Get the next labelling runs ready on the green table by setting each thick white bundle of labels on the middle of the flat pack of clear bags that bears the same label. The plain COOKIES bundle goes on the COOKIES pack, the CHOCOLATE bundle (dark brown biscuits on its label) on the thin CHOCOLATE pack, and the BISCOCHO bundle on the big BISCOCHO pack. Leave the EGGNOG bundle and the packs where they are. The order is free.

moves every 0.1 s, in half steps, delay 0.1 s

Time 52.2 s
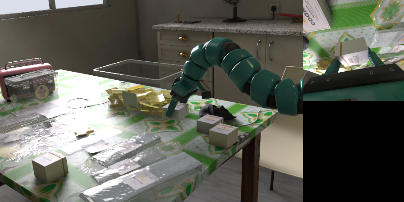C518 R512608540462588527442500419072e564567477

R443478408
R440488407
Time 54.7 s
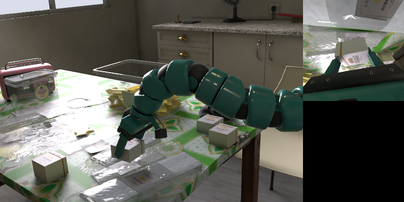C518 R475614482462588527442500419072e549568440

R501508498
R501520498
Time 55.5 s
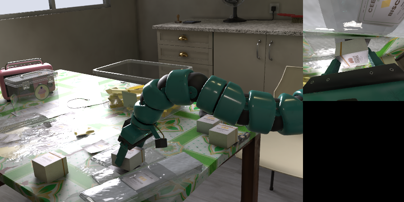C518 R475622482462588527442500419072e549572441

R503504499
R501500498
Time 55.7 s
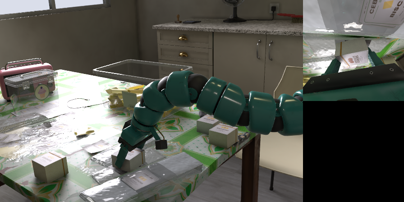C518 R475622482462588527442500419072e550573441

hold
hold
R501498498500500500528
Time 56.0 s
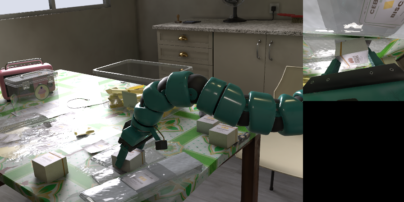C518 R475622482462588527442500419072e550573441

hold
hold
hold
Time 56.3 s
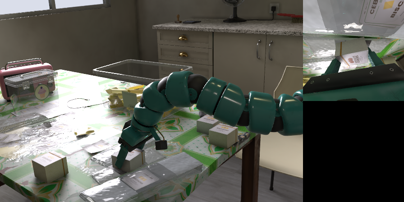C518 R475622482462588527442500419084e550573441

hold
hold
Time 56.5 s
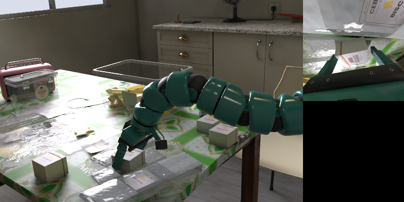C518 R475622482462588527442500419100e550573441

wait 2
R502484496500500500510
R505468496
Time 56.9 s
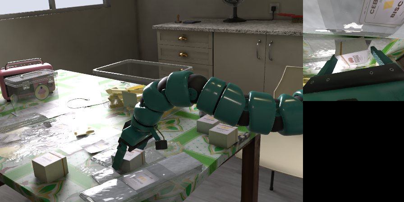C518 R475622482462588527442500419100e549572441

R509448496
R516436499
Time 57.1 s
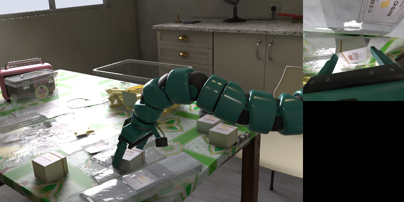C518 R476618481462588527442500419110e549570439

R531426509
R554432523501502498500
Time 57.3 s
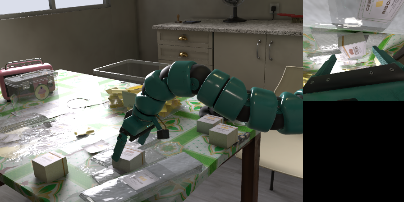C518 R478611482461588527442499419110e550567437

R571446541
R584468552501504498500
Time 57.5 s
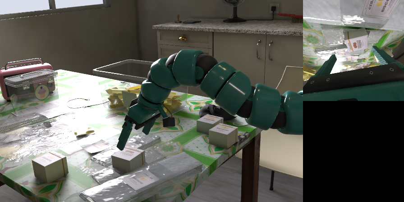C518 R484604485461588527442499419110e551564435

R588484556499506497500
R589492559499506497500
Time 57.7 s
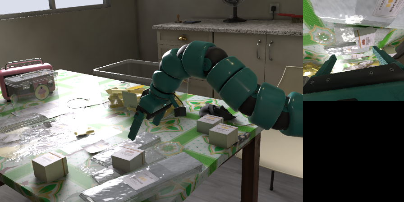C518 R495601492462588527440499420110e554565436

R590496561501506498500
R588498565501506498500
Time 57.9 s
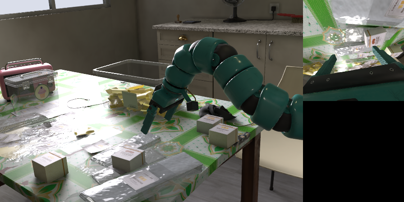C518 R502601497462588528439499421110e556565438

R587504562501506498500
R589508563502508496500e522502531
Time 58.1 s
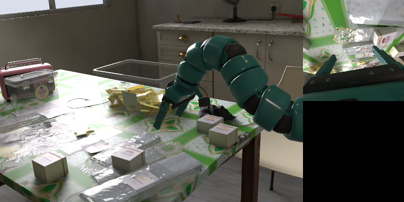C518 R511601503462588528438499422110e558567441

R587510562e522494531
R581510561499506497500e522494540
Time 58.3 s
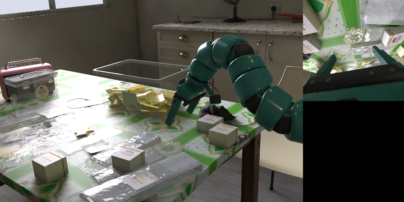C518 R520602510464588530436500423110e561566444

R573510555
R562512550501504498500
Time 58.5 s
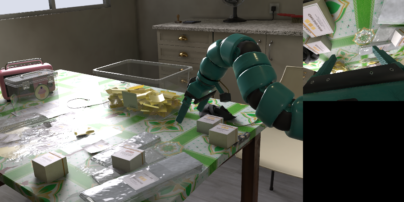C518 R530603518465589530434499424110e563566449

R551514541
R540516536
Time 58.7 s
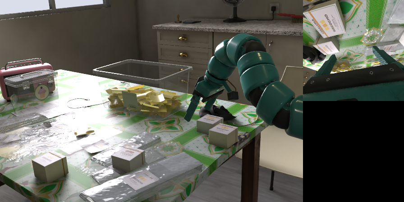C518 R535605522465589530434500425110e565568453

R525518526500502500500
R512516515
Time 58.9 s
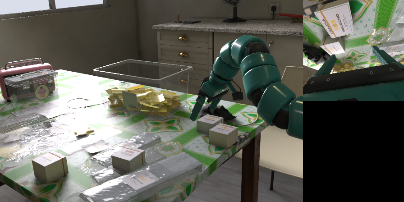C518 R539607525466589531434500425110e567570455

R505510507
R502502501
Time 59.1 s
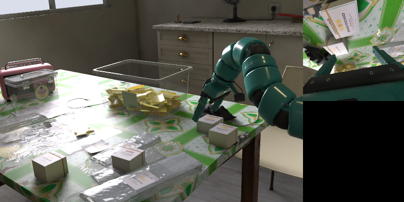C518 R540609527466589531433500426110e568570456

hold
hold
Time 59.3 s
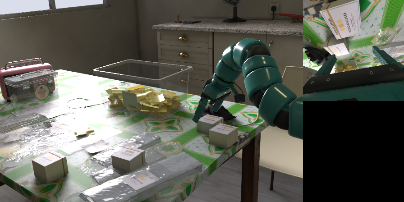C518 R540609527466589531433500426110e568570456

hold
R512502508
R523504521
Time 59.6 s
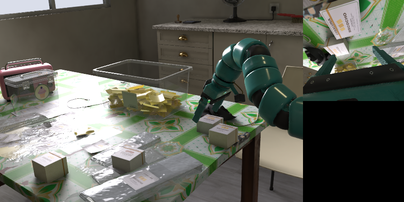C518 R540609527466589531433500426110e568571457

R536508534500498500500
R544512542
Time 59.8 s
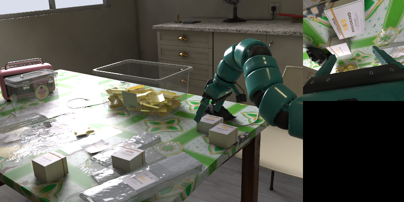C518 R543610530466589530433500426110e570572461

R535522542
R519532537e520512531
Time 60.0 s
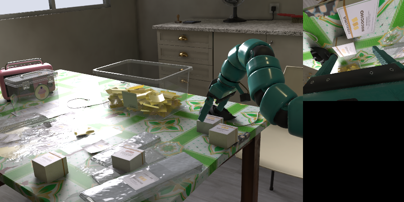C518 R547611535465589530434500425110e573573465

R501538525502498501500
R489538517
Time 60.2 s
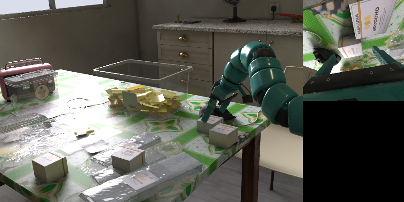C518 R548617540465589530434500425110e575575468

R486536511
R488532510500502500460
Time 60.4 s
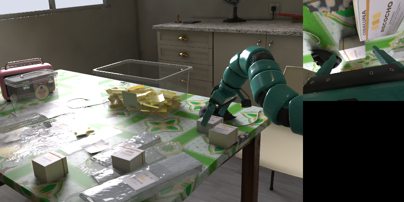C518 R547620541465589530435500424110e576577469

R491524504500500500460
R492516503500500500460
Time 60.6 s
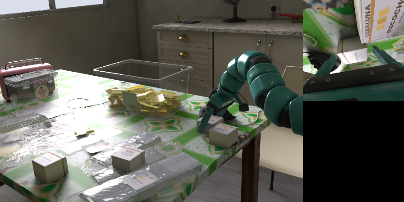C518 R546623542466589530434500425110e576578470

R496508500502500501460
R499502497502500501460
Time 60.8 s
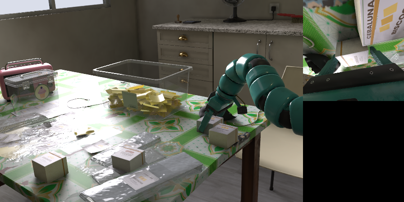C518 R545625543465589530434500425072e576579470

R500500496500500500490
R499500497500500500490
